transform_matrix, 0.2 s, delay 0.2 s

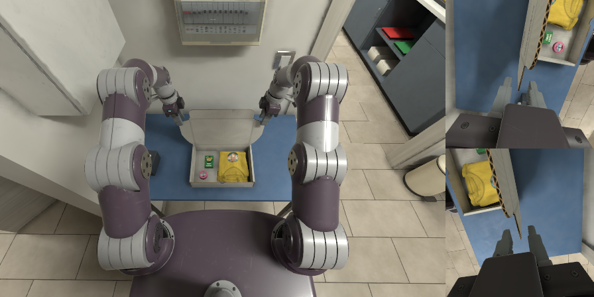R 566 -180 267, 1 14 -99, 100 -1 1, 30. L 564 188 267, 0 -14 -99, -100 0 0, 29. Base. Head 0 58. Camera 14 0 912, 53 0 -85, 0 -100 0
right matrix: 0.006 1.000 0.010 0.566 0.990 -0.008 0.140 -0.180 0.140 0.009 -0.990 0.267; gripper: 0.030
left matrix: 0.002 -1.000 0.001 0.564 -0.990 -0.002 -0.139 0.188 0.139 0.000 -0.990 0.267; gripper: 0.029
base: 0.000 0.000 0.000
head: 0.000 1.012

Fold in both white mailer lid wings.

right matrix: 0.006 1.000 0.009 0.565 0.990 -0.008 0.139 -0.180 0.139 0.008 -0.990 0.248; gripper: 0.027
left matrix: 0.001 -1.000 0.008 0.564 -0.990 -0.002 -0.140 0.189 0.140 -0.008 -0.990 0.249; gripper: 0.026
